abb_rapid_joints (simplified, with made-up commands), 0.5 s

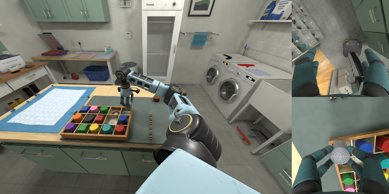R joints 45 64 -31 89 -109 105 83, 477 -433 129, -1 0 -100, -34 94 0, 31, tips 19 -24 130, 19 23 130, -19 23 130, -19 -24 130. L joints 134 67 -103 112 -63 109 -43, 384 286 339, 0 0 -100, 0 -100 0, 112, tips 19 66 131, 19 -66 131, -19 -66 131, -19 66 131. Torso joints 732. Base. Head -57 38. Camera 100 -73 584, 42 -66 -62, -84 -54 0
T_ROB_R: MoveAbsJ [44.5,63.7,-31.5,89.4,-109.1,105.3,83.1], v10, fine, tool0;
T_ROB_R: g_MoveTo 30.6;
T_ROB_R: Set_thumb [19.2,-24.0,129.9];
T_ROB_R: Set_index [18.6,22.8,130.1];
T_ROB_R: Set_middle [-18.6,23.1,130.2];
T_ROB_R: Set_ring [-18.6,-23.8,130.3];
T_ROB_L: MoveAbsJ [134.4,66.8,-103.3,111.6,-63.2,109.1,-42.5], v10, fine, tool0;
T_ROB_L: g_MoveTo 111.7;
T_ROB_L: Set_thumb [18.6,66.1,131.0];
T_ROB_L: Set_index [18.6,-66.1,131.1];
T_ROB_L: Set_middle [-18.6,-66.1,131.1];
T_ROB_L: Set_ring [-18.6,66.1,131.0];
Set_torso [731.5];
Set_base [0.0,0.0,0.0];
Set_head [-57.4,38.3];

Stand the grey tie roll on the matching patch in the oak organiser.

T_ROB_R: MoveAbsJ [46.9,59.3,-33.7,87.1,-112.1,105.2,84.1], v60, fine, tool0;
T_ROB_R: g_MoveTo 16.4;
T_ROB_R: Set_thumb [18.2,-18.0,128.9];
T_ROB_R: Set_index [19.6,11.8,127.1];
T_ROB_R: Set_middle [-17.6,11.1,127.2];
T_ROB_R: Set_ring [-17.6,-10.8,127.3];
T_ROB_L: MoveAbsJ [134.4,66.8,-103.2,111.7,-63.2,109.1,-42.5], v10, fine, tool0;
Set_base [0.2,0.1,0.0];
Set_head [-57.3,38.3];
